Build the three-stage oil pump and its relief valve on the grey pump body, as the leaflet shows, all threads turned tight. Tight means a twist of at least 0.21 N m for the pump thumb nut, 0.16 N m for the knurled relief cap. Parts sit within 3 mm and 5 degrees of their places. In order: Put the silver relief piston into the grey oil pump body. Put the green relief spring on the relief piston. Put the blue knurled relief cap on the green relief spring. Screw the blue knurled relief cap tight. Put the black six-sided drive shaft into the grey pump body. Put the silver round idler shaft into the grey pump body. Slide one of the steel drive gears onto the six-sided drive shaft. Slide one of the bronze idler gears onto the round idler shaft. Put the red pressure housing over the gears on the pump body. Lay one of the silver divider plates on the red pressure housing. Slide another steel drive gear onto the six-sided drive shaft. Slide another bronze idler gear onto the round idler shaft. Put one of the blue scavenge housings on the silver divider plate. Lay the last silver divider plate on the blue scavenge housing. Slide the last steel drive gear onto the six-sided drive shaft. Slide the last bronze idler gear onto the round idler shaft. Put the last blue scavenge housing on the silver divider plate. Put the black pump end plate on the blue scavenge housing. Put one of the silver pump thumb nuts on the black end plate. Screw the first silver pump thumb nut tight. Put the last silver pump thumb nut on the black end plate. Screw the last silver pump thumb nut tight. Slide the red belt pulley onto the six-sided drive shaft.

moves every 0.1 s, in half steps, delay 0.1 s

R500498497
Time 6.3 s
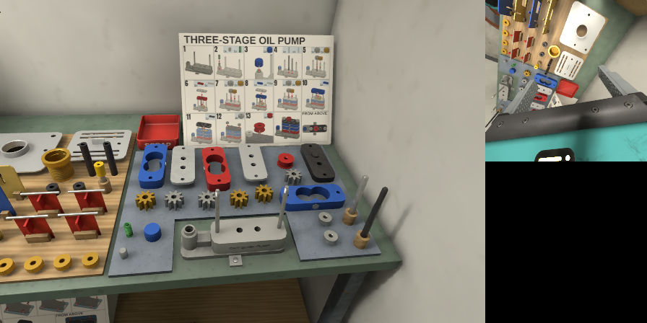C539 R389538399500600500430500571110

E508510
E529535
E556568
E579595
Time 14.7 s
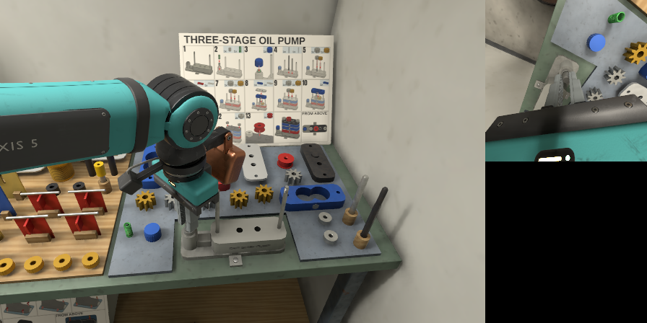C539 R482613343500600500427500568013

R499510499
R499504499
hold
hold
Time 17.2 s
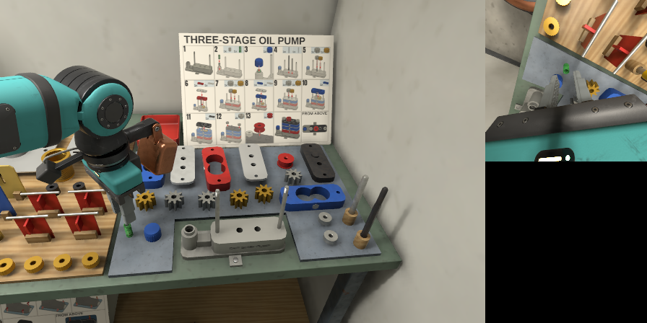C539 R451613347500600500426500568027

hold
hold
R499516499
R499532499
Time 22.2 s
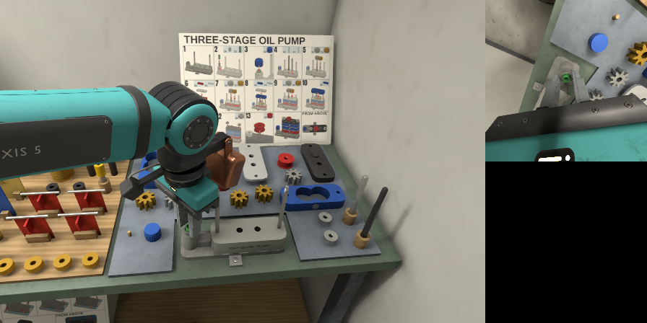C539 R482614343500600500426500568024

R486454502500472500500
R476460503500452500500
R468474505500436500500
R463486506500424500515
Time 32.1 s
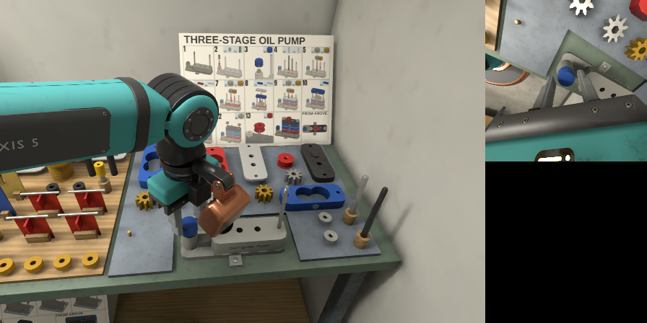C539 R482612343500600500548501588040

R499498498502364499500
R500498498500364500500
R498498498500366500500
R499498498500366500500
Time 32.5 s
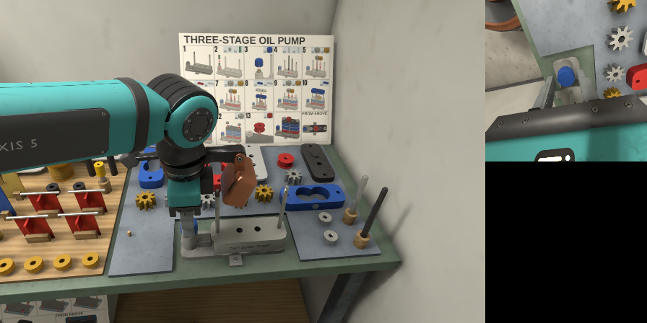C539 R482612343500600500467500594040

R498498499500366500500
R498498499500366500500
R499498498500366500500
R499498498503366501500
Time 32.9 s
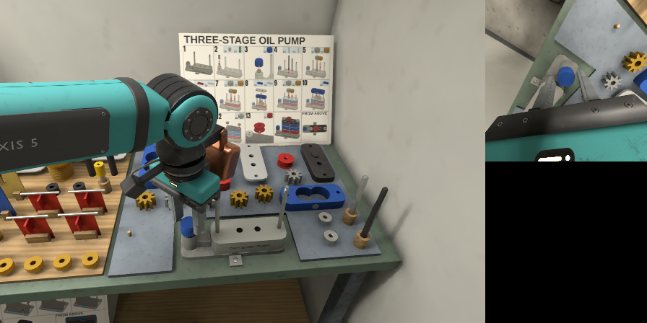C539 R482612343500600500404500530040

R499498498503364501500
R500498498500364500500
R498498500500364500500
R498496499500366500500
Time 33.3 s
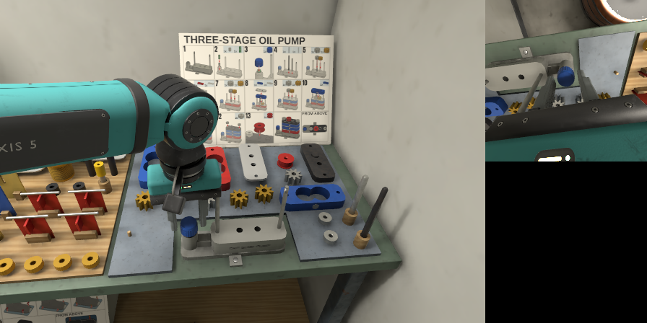C539 R482612343500600500414500448040

R498496499500366500500
R499498499500366500500
R499498498500366500500
R500498500500366500500
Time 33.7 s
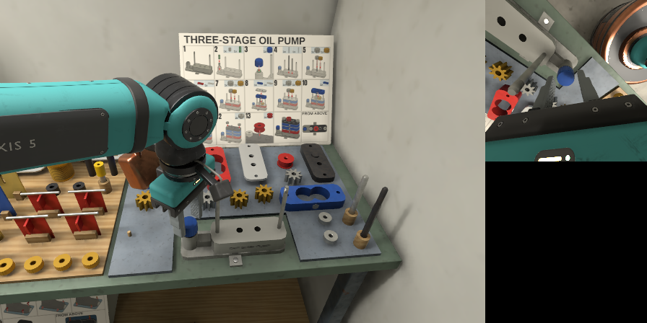C539 R482612343500600500470500404040

R500498500500372500500
R498498500500398500500
R498498500500432500500
R498498499500464500500
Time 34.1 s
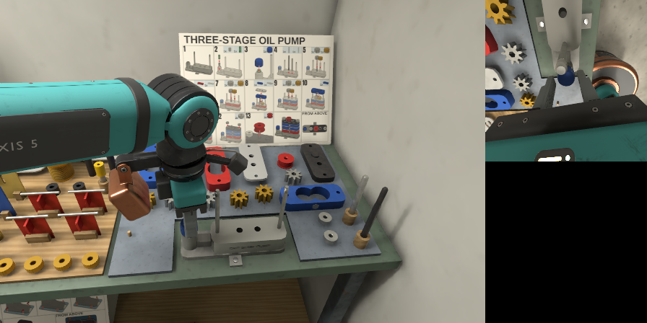C539 R482612343499600500545501411040

hold
hold
hold
R499498497500508500481
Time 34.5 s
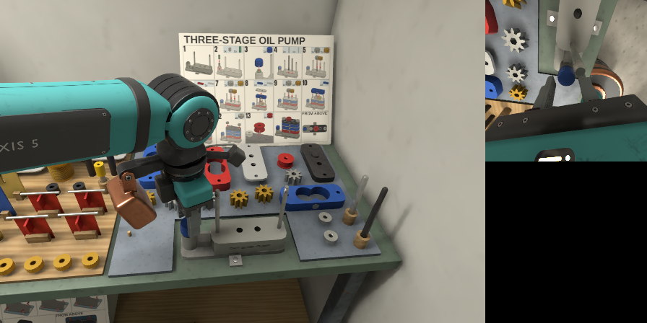C539 R482612343499600500551501414040

R499498497500546500500
R498498499500588500500
R498498499498620499500
R498498499500630500500
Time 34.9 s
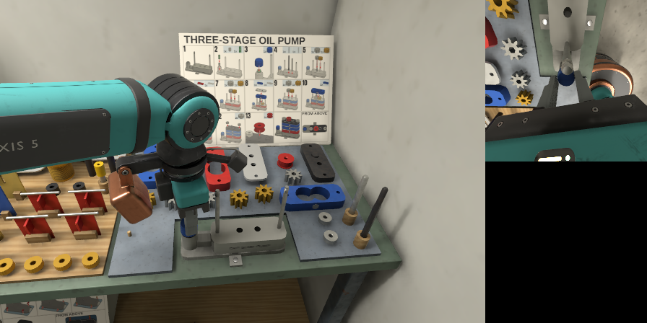C539 R482612343500600500519500402030

R498498498500630500500
R498498498500630500500
R499498498500630500500
R499498498500632500500
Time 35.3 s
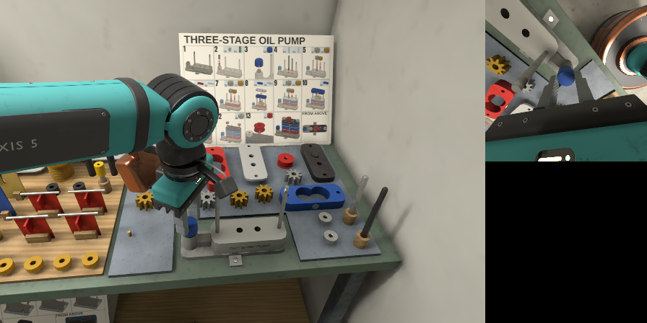C539 R482612343500600500435500424030

R499498498500632500500
R498498499500630500500
R498498499500630500500
R498498500500630500500
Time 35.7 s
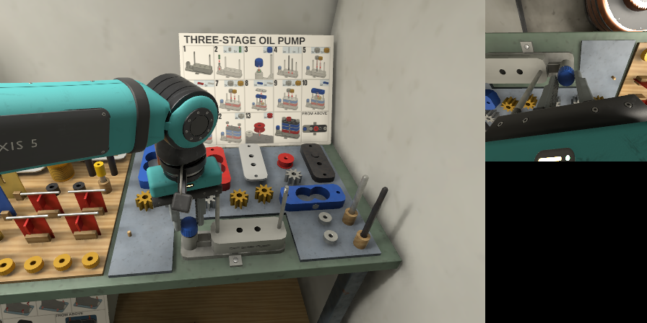C539 R482612343500600500400500495030

R498496498500632500500
R498496498500630500500
R497496499500630500500
R499496498500630500500
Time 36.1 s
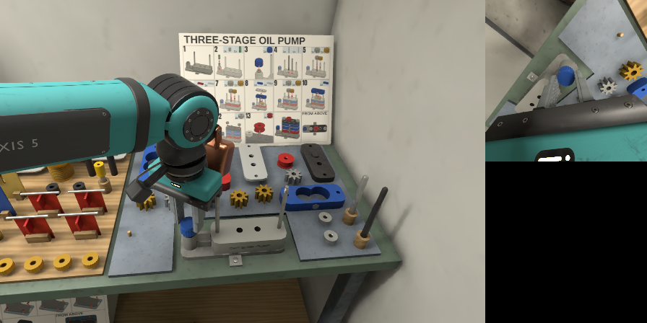C539 R482612343500600500421500561030

R499496499500632500500
R498496499500632500500
R498496499500630500500
R498496500500630500500
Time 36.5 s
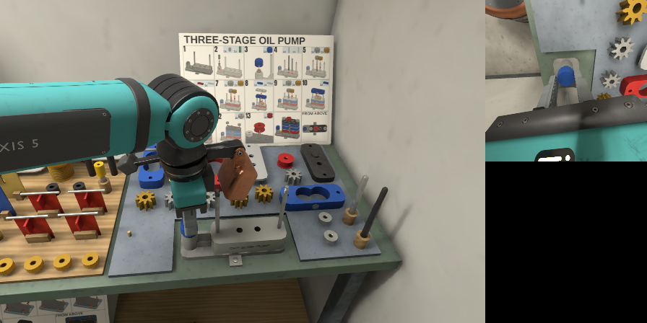C539 R482612343500600500491500600030

R498496500500630500500
R498496498500632500500
R497496499500632500500
R499496498500630500500
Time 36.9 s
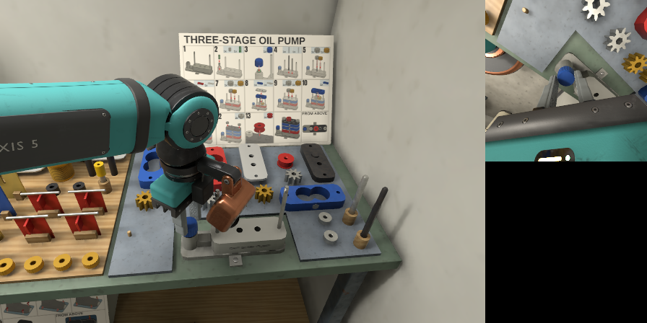C539 R482612343500600500566500575030

R499496499500630500500
R498496499500630500500
R498496499500632500500
R498496500500630500500
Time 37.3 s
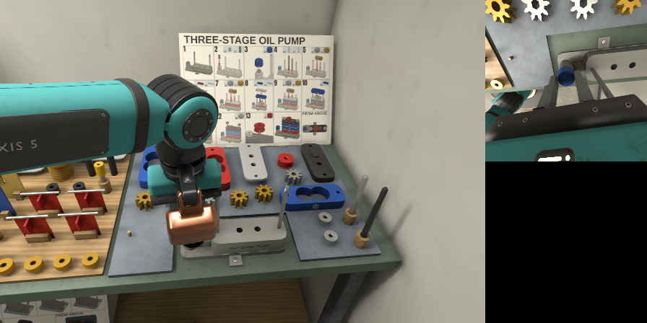C539 R482612343500600500600500505030

R498496500500612500500
R498496499500576500500
R499496498500520500510
R499496498500452500500
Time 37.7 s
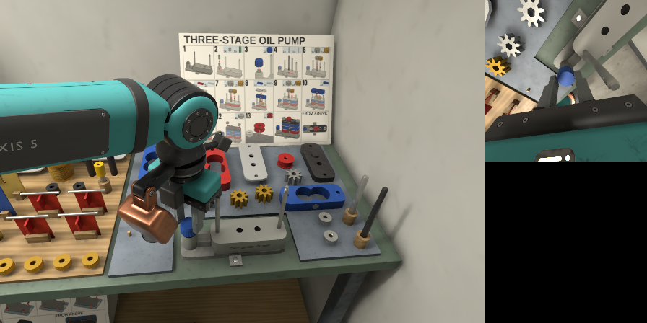C539 R482612343500600500584500446030

R499496498500400500500
R498498501500374500500
R498498501500368500500
R498498500500368500500
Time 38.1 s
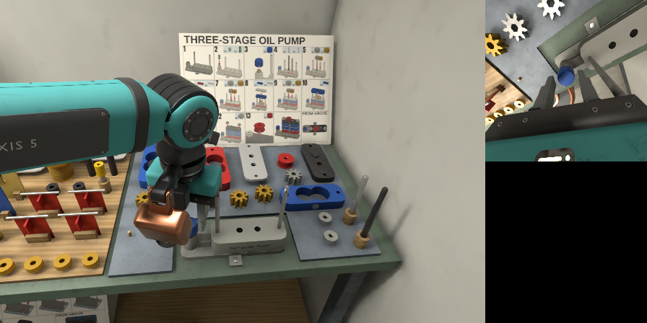C539 R482612343500600500599500511040

R498498498500368500500
R499498497501368498500
R499498497501368498500
R499498499501368499500
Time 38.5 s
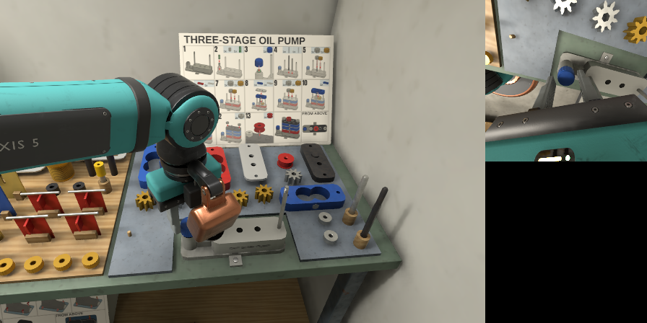C539 R482612343500600500568500574040

R499498498500368500500
R499498498500370500500
R498498499500370500500
R498498500502368500500
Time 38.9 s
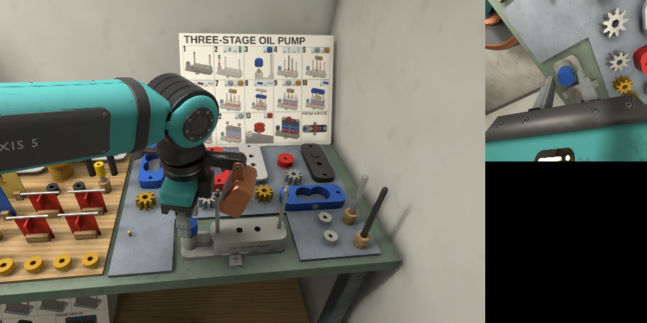C539 R482612343500600500493500600040

R498498500502368500500
R499498497501368498500
R499498497501368498500
R499498499500368500500
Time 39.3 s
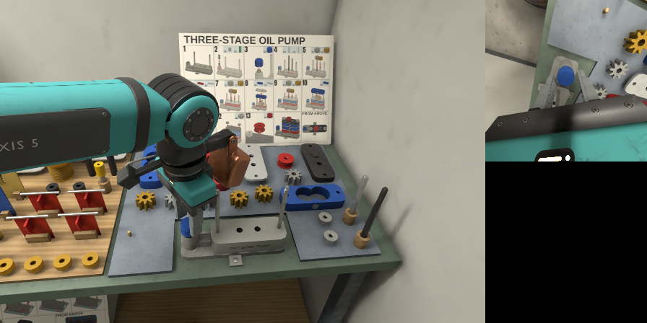C539 R482612343500600500422500563040

R500498500500368500500
R500498500500368500500
R498498498500368500500
R498498498500368500500
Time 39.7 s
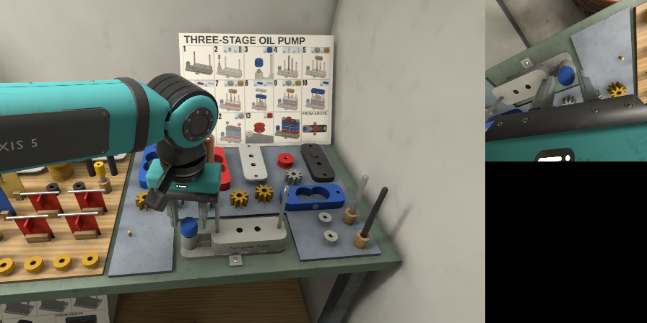C539 R482612343500600500401500486040

R499498498500368500500
R498498499500370500500
R498498499500370500500
R499498498500368500500
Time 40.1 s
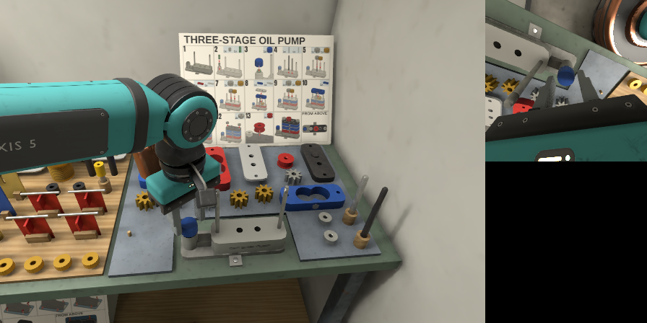C539 R482612343500600500442500418040

R499498498500368500500
R500498500500368500500
R500498500500372500500
R498498500498404500500
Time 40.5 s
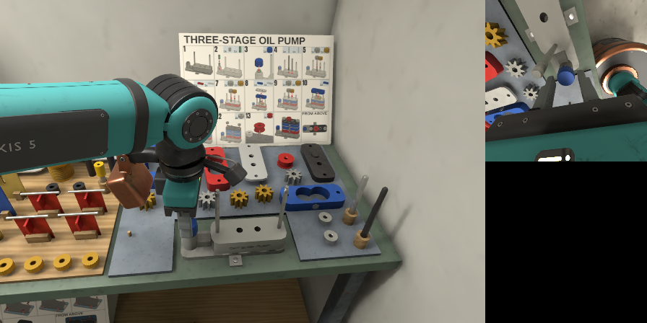C539 R482612343500600501529501404040

hold
R498498499500484500500
hold
hold
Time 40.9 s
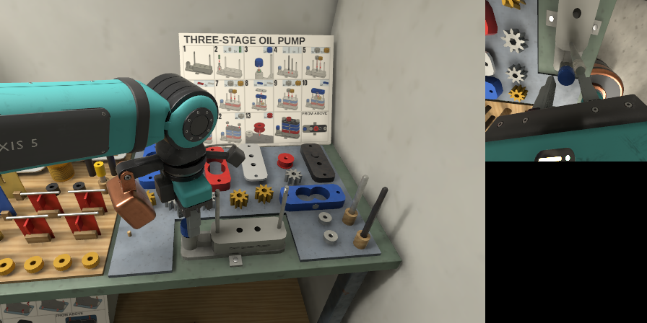C539 R482612343500600500550500414040

R498498499500546500481
R498498499500590500500
R498496499500622500500
R498496499500630500500
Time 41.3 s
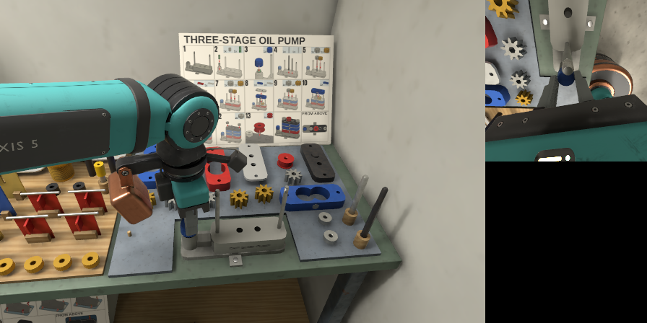C539 R482612343500600500519500402029

R498496498500630500500
R498496498500632500500
R497496499500630500500
R497496499500630500500
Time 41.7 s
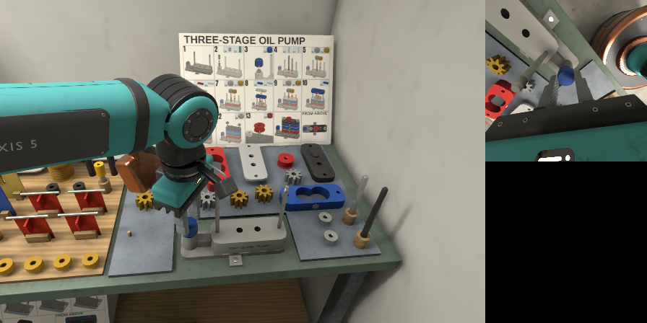C539 R482612343500600500442500418029

R499496498500630500500
R498496499502632501500
R498496499502632501500
R498496500500632500500
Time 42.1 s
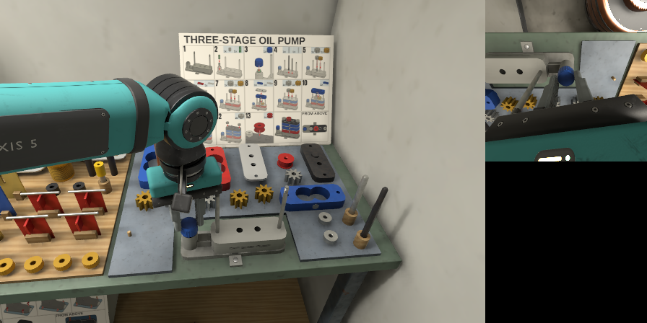C539 R482612343500600500400500496029

R498496500500630500500
R498496498500630500500
R497496499500630500500
R499496498500630500500
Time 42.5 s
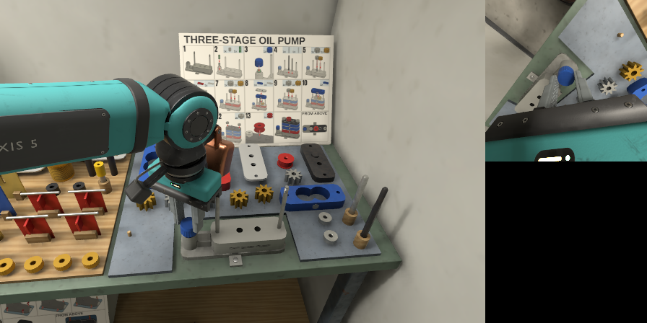C539 R482612343500600500428500569029

R499496499500630500500
R498496499500632500500
R498496499500632500500
R498496500500632500500
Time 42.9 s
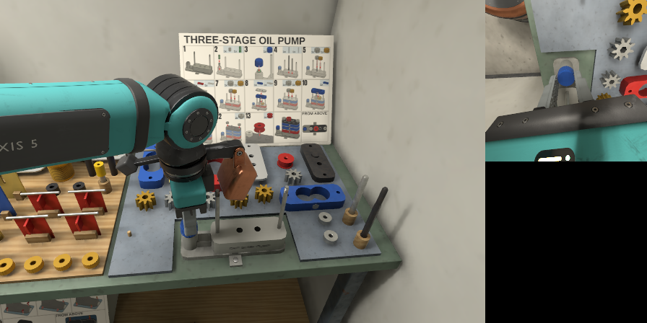C539 R482612343500600500490500600029

R498496500500630500500
R498496498500630500500
R499496498500630500500
R499496498500630500500
